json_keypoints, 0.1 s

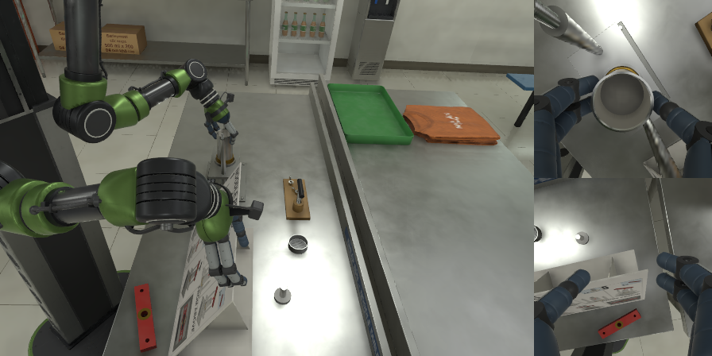R 578 71 342, 30 18 -94, 50 -87 0, 67, tips 0 -43 145, 12 41 147, -12 42 147. L 143 514 194, 0 28 -96, 100 -4 -1, 47, tips 0 33 145, 12 -31 146, -12 -32 146. Base. Camera 833 -235 853, -43 64 -63, 80 59 5
{"right": {"points": [541.9, 48.9, 453.9, 556.6, 108.3, 341.8, 600.2, 32.9, 341.4], "thumb": [0.0, -42.6, 145.4], "index": [11.5, 41.5, 147.0], "middle": [-11.5, 41.7, 146.9]}, "left": {"points": [143.1, 480.8, 309.4, 176.8, 513.1, 193.9, 109.9, 515.6, 194.5], "thumb": [0.0, 32.5, 144.9], "index": [11.5, -31.4, 146.4], "middle": [-11.5, -31.7, 146.3]}, "base": [0.0, 0.0, 0.000]}

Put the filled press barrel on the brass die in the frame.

{"right": {"points": [542.0, 49.3, 453.8, 556.4, 108.9, 341.7, 600.4, 32.8, 341.3], "thumb": [0.0, -42.8, 145.4], "index": [11.5, 42.2, 147.0], "middle": [-11.5, 42.0, 146.9]}, "left": {"points": [143.0, 480.7, 309.8, 178.9, 512.9, 194.3, 107.3, 515.5, 195.0], "thumb": [0.0, 35.5, 144.9], "index": [11.5, -34.4, 146.4], "middle": [-11.5, -34.7, 146.3]}}
